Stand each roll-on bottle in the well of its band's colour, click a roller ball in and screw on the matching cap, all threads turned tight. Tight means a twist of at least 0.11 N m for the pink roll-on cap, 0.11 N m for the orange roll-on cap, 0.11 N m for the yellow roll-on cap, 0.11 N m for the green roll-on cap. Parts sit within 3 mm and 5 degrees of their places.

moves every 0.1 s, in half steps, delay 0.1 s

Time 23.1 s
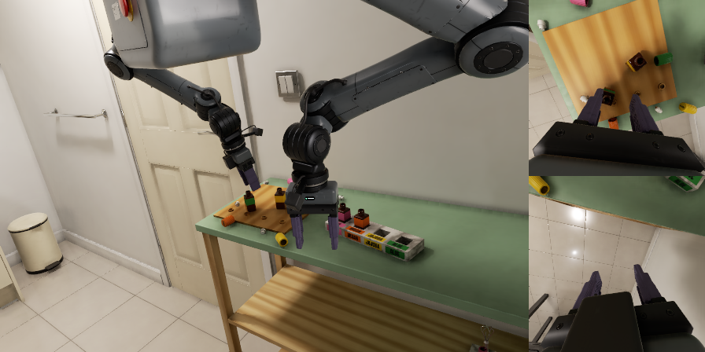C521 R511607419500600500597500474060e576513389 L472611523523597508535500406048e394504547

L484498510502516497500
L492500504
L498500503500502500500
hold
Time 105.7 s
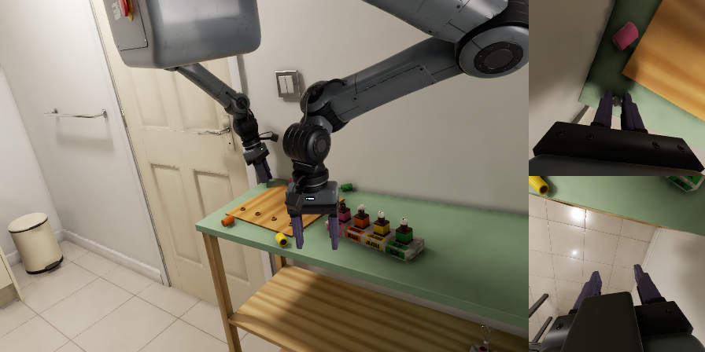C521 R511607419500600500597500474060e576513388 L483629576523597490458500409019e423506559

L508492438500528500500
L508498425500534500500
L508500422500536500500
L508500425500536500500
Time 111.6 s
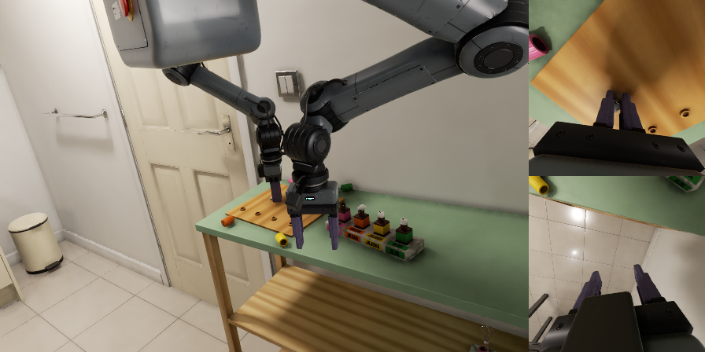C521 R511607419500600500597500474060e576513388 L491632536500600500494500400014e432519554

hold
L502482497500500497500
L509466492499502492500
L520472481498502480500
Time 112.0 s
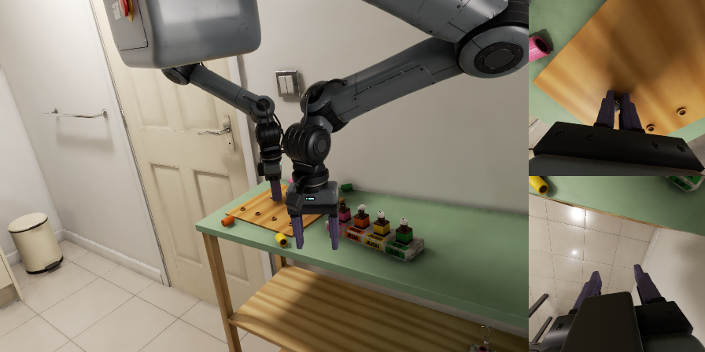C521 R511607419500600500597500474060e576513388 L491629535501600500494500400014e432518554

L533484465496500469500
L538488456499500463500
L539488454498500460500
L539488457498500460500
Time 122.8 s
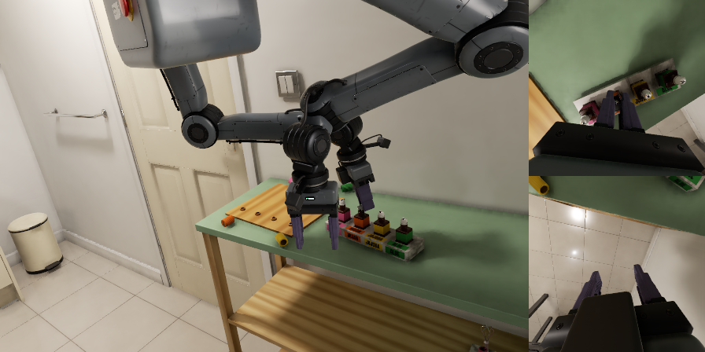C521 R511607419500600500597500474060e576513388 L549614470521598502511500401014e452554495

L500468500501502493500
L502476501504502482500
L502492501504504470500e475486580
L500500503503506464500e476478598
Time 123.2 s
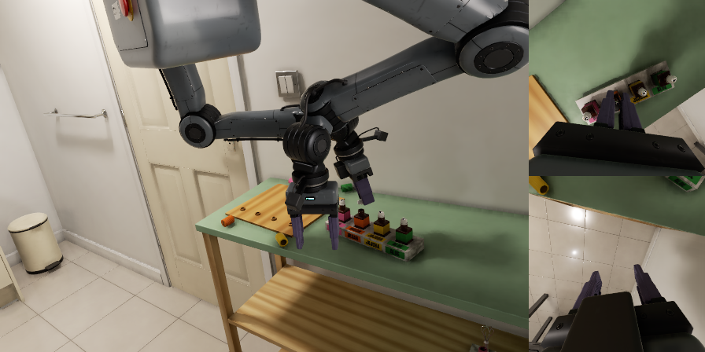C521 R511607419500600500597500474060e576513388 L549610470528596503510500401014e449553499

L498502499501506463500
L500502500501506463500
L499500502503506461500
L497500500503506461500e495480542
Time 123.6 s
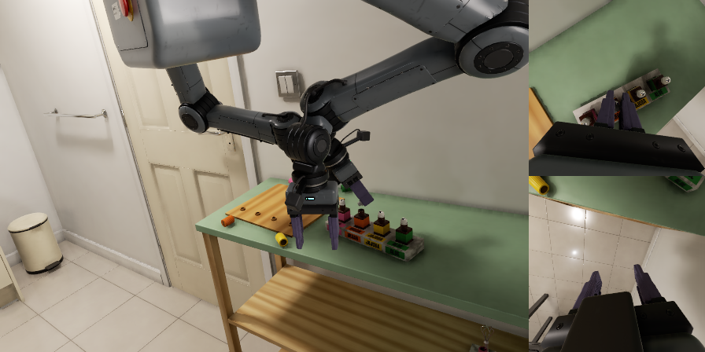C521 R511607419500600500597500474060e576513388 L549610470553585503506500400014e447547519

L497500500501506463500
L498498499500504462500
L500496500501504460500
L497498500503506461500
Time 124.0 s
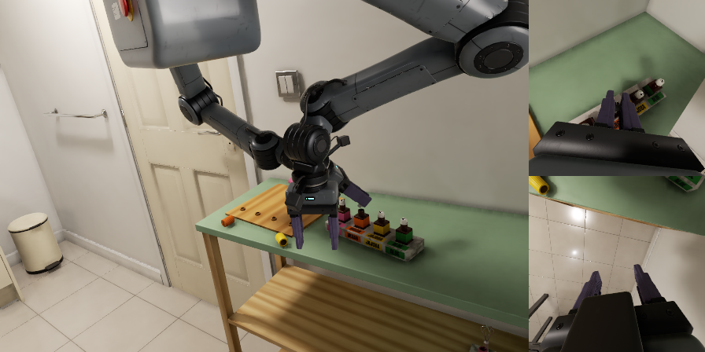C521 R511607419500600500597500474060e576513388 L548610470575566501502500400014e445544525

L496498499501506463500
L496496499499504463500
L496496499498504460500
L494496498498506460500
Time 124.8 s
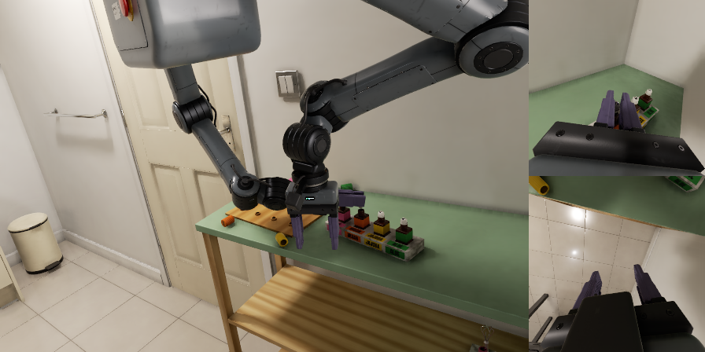C521 R511607419500600500597500474060e576513388 L546608470599512493493500400014e442550514

L496498499498502483500
L500498500499502492500
L500500500
hold
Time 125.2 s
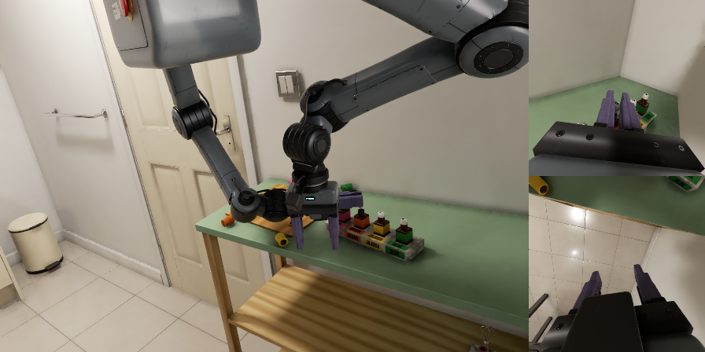C521 R511607419500600500597500474060e576513388 L546608469600501491491500400013e442551510

hold
hold
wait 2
L500508500
L497514500
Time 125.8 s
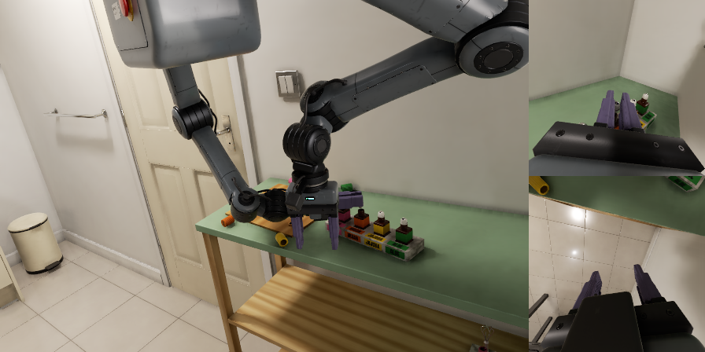C521 R511607419500600500597500474060e576513388 L546609469600501491491500400013e442551510

L498516499
L500516500
L500520500
L497522500
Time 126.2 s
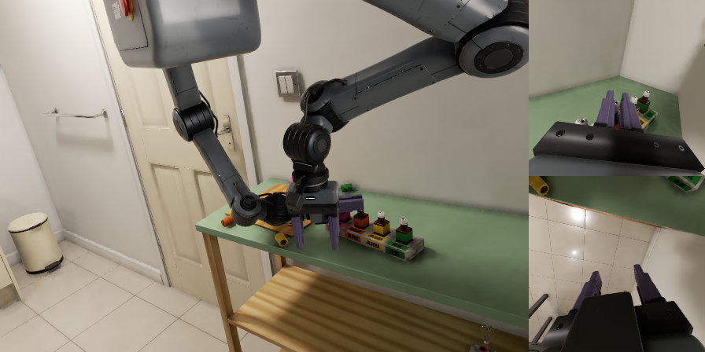C521 R511607419500600500597500474060e576513388 L546611469600500491491500400014e443552507

L497520500
L497520500
hold
hold
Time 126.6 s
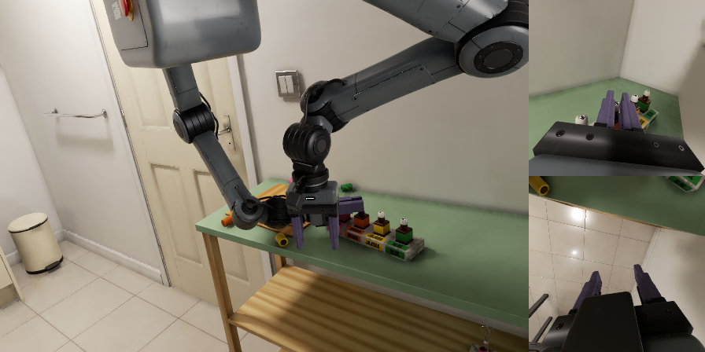C521 R511607420500600500597500474060e576513388 L546611469600497491491500400013e443552504

L497514500
L497506500
L498500499
L500494500
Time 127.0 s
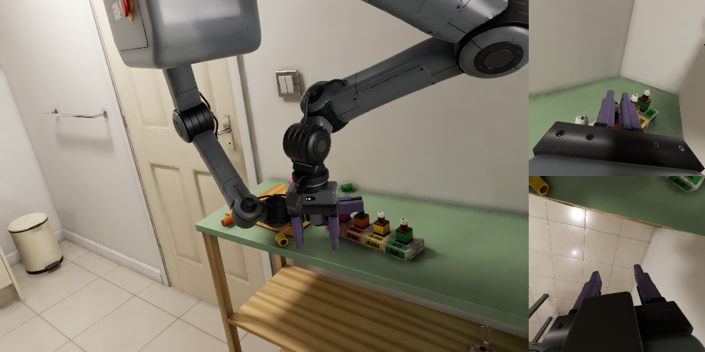C521 R511607419500600500597500474060e576513388 L546611469600500491491500400013e443552506

L500492500
hold
hold
hold
L500502500
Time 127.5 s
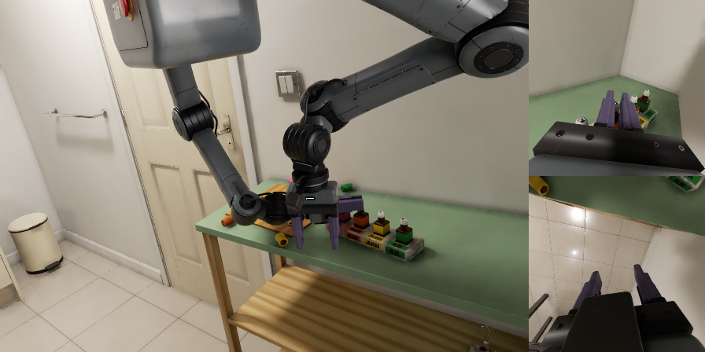C521 R511607419500600500597500474060e576513388 L546610469600501491491500400013e443552508

L500506500
L500508500
L500506500
hold
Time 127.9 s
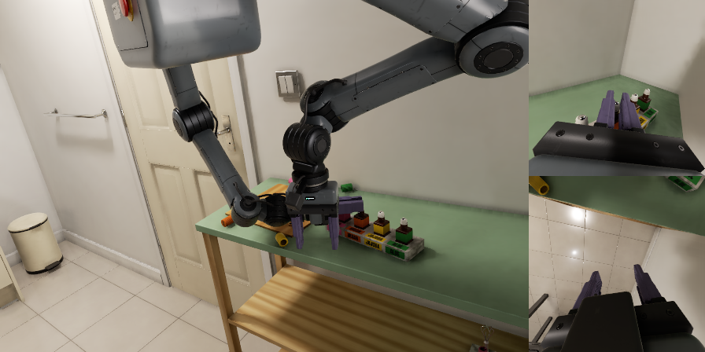C521 R511607419500600500597500474060e576513388 L546611469600501491491500400013e443552507

hold
L500502500
L500502500500500500513
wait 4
L500500500
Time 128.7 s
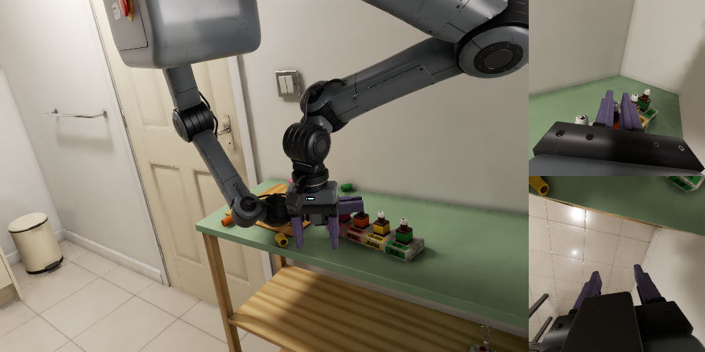C521 R511607419500600500597500474060e576513388 L546612469600500491491500400023e443552507

hold
hold
L500498500
R500492500e499492502 L500490500e503490502
R500478500e499478502 L500478500e503476500
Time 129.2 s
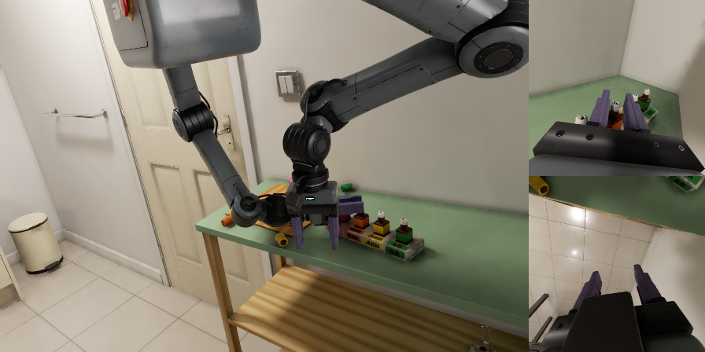C521 R511606419500600500597500474060e576513388 L546611469600501491491500400026e443552507

R500462500e499464502 L502464501e499464502
R500452500e500458503 L500452500e497458510
R500452500e500458503 L500452500e497458510
R499460502e499462502 L500458500e500460503
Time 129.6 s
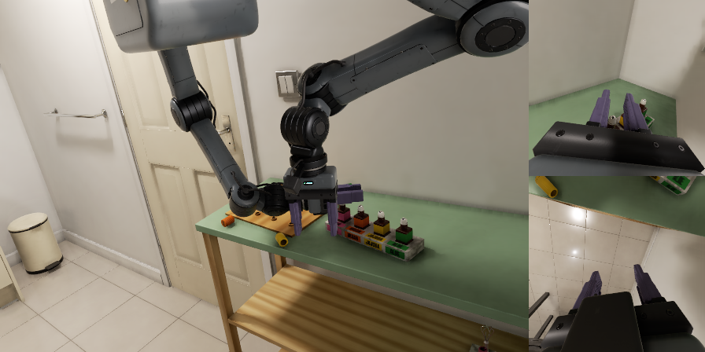C521 R511597419500600500597500474060e576506389 L546602469600500491491500400026e443545508

R500464500e498462499 L498464499e500460497
R500462500e498462499 L500462500e500460497
R500462500e500462500 L500462500e500460500
R500462500e500462500 L500462500e500460500
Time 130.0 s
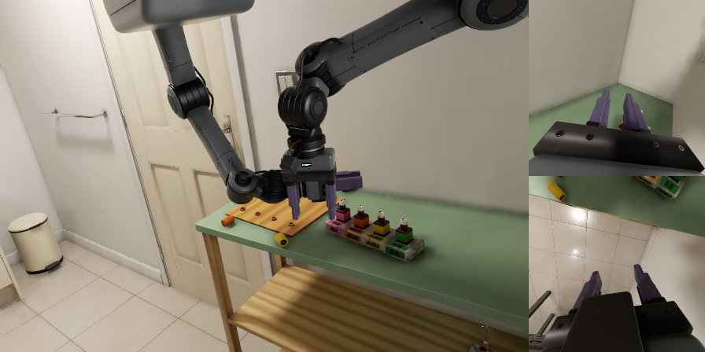C521 R511589419500600500597500474060e576497389 L546593469600500491491500400026e443536508

R500464500e500462500 L500464500e500460497
R500472500e497464498 L500472500e503462490
R500486500e497478498 L500486500e503476490
hold
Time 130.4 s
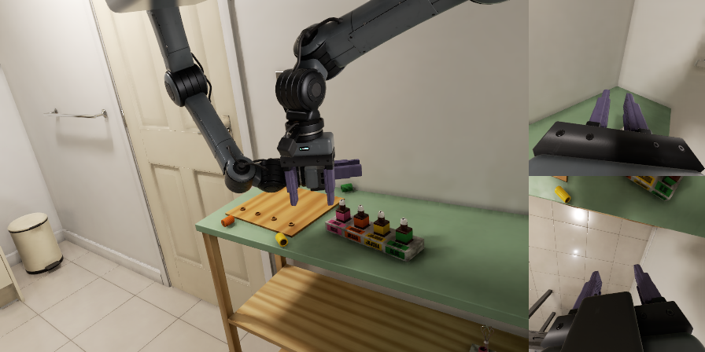C521 R511582419500600500597500474060e576489389 L546587470600501491491500400026e443528508

hold
hold
hold
L481506508501494506516
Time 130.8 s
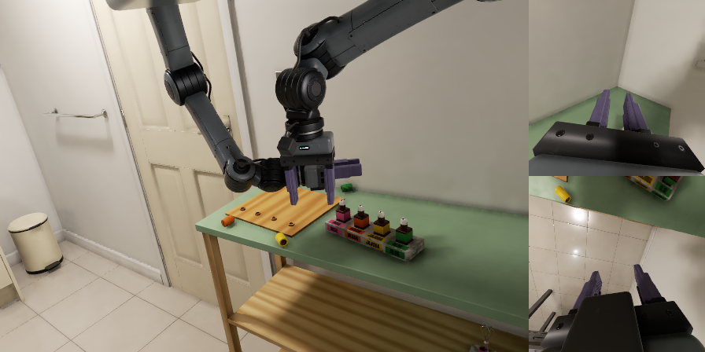C521 R511582419500600500597500474060e575488389 L546587469600501491491500400026e443527507

L460516519500488513500
L432526531501482518500
L415532540500476523500
L405536542497474526500
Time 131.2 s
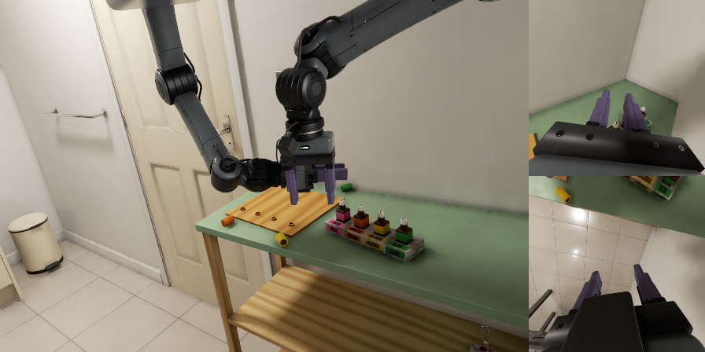C521 R511582419500600500597500474060e576488388 L532592476599514504504500400039e433525510

L405536542497472526500
L405536542497472526500
L405536542496474525500
L404536544493474525500
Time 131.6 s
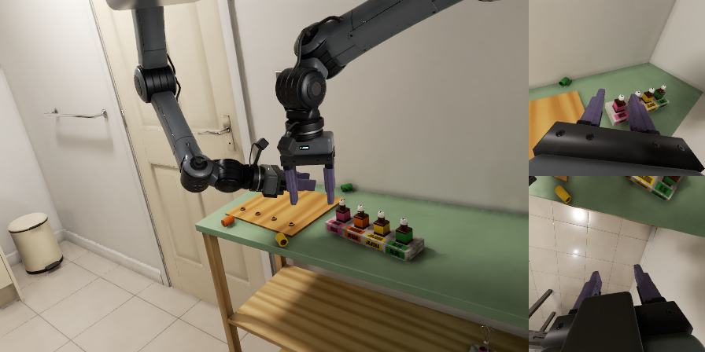C521 R511582419500600500597500474060e576488388 L514599484593531521522500402042e423524510

R500500500 L405536542491472524500
L404534541491472524500e460484502
L402536540491474524500e464482507
L404534541490474523500
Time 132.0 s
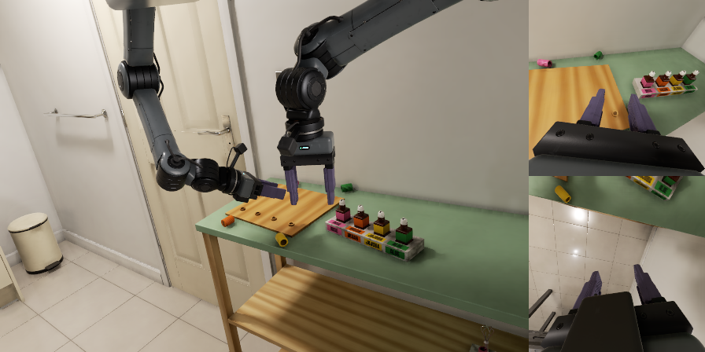C521 R511582419500600500597500474060e576488388 L492607493579549536541500409042e412520511

L402534540487472523500
L402536537485472522500
L403534538485474522500
L405532537485476522500
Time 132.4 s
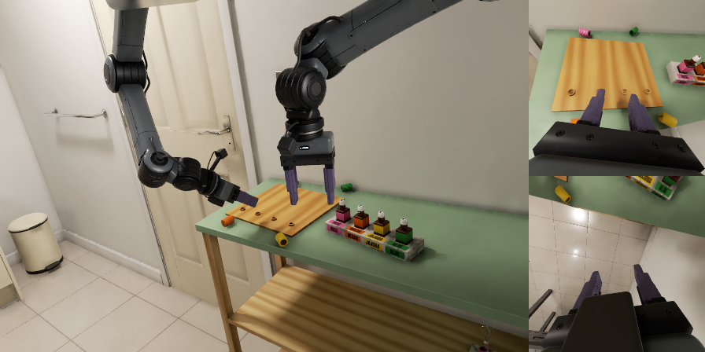C521 R511582419500600500597500474060e576488388 L470615502561565545559500419042e404515513

L413530533486476517500
L436522523490482513500
L460514515493490509500
L484506508496494505500
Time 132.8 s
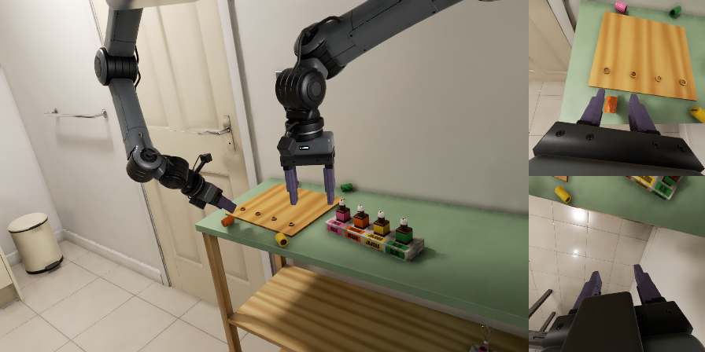C521 R511582419500600500597500474060e576488388 L453620509545576546571501430042e397510516

L495502503
hold
hold
hold
hold
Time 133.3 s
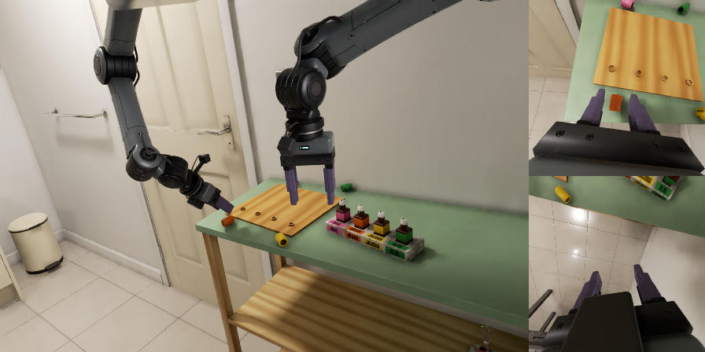C521 R511582419500600500597500474060e575488388 L452621509544577547572501430042e397510516

hold
L501516498
L502534497498502499500
L502540497
L501538498500500500460
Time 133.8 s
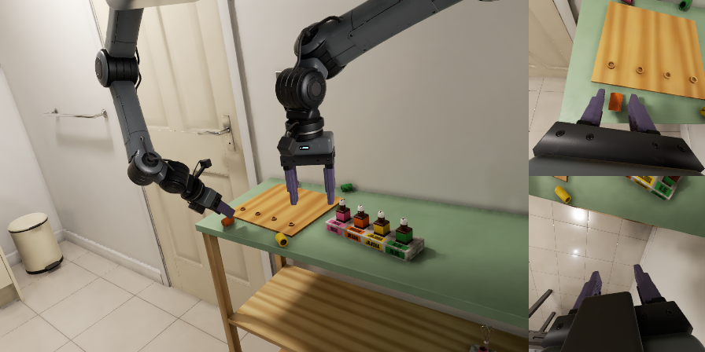C521 R511582419500600500597500474060e575488388 L453626509545577546571500430042e398512515

L498530499500500500460
L500520500500500500460
hold
L500502500
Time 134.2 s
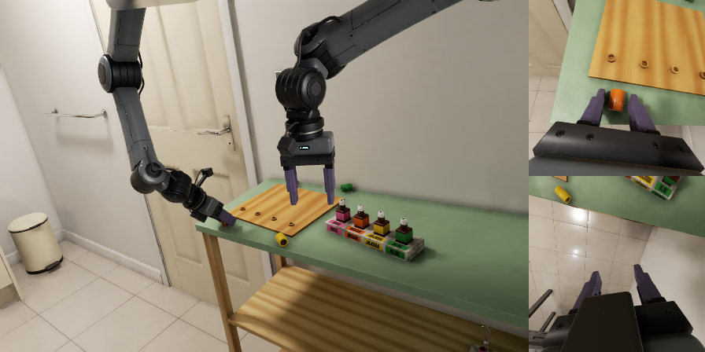C521 R511582419500600500597500474060e575488388 L453631509545576546571500430042e401515510

L500500500499500502464
hold
L500500500
hold
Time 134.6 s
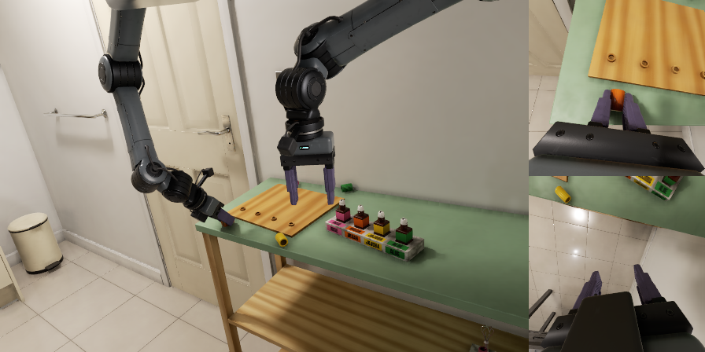C521 R511582419500600500597500474060e575488388 L453631509545577546571500430024e401515511

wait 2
R517510511500494500482 L500486500
R537522521500486500500 L500472500
R558534533500478500500 L500462500
R573544540500472500500e511480499 L500462500500496497500
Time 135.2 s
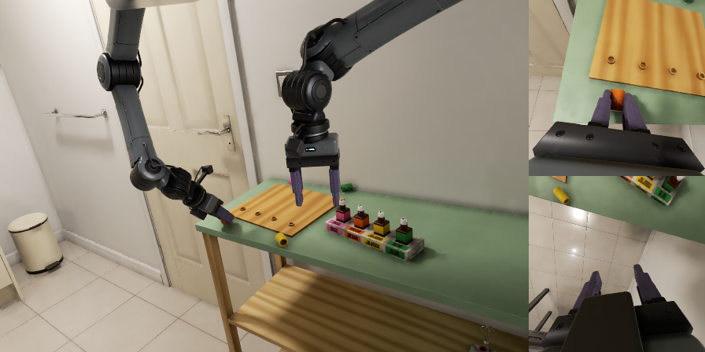C521 R515584422500600500598500479060e576487387 L453628509545577546571500430024e400513513

R582548544500470500500e511478509 L500476500488478486500
R584548546500470500500e507484513 L502492501474456472500
R581548546500470500500e504490518 L500500500463436460500
R578548544501470498500 L500500500455422454500
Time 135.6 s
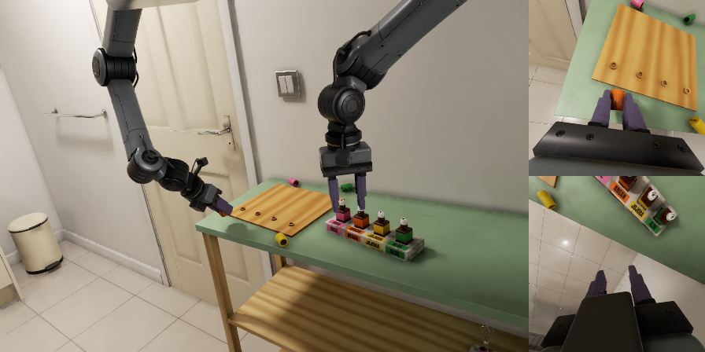C521 R532594431500600499600500501042e578483389 L453623509545577546581486444024e396510514

R564548538503476500500e490516510 L500500500452418452500e485496480
R547546527502478501500e486524504 L500500500452418452500
R524530511500462500500e491510511 L500500497453418450500
R508510503501440498500e497502508 L498500499453418450500
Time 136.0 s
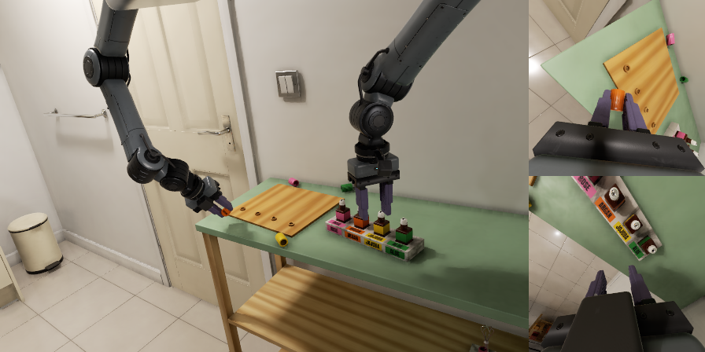C521 R546605439499600500598501521042e577485392 L453623509545577546583446510024e392510510

R500500500500416500500e500500500 L499500502459430458500
R498500499500400500500e500502497 L500498500466446468500
R500500500500392500500e502498501 L504482498481470482500
R498500499500390500500e502498501 L513468493491490493500
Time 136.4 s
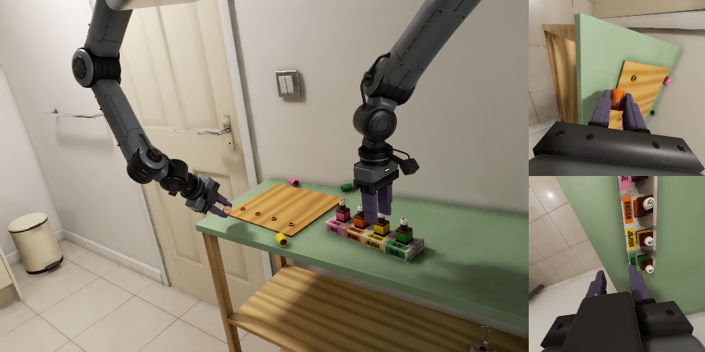C521 R547606440500600500561500579042e576485393 L453622509545577545541437566024e388508505

R499498502500392500500e500500500 L544470483487502497500
R502500501500392500500e500500500 L575480470480506497500
R503500500500392500500e502498501 L595486460477506494500
R501500498500392500500e501500498 L599490456472508493500
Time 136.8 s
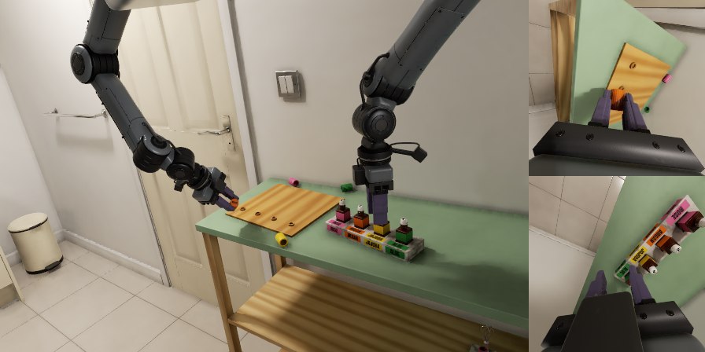C521 R547606440500600500492500600042e576485393 L462617505547580538539443572024e388507509

R500500500500390500500e500498500 L600492454471508492500
R499500502500394500500e500498500 L600490457471506492500
R500500500500410500500e499502494 L602490455471504492500
R500500500500430500500 L600490457470504489500
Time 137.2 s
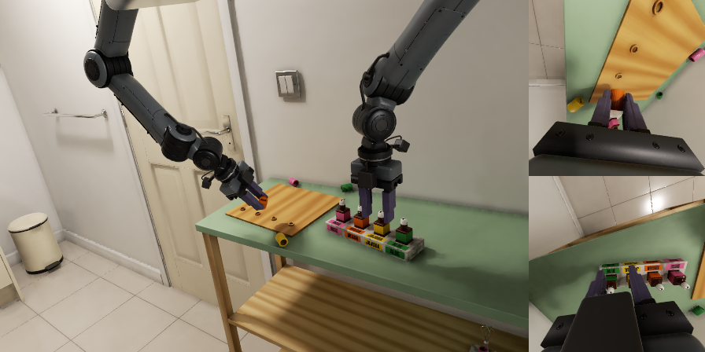C521 R547606440500600500422500562042e576485394 L484615495553583518540457581024e395510512

R500500500500460500500 L600490457470504489500
R499500502502486501500 L600490457470502489500
R501500498 L602488458470500489500
L602488455472500488500
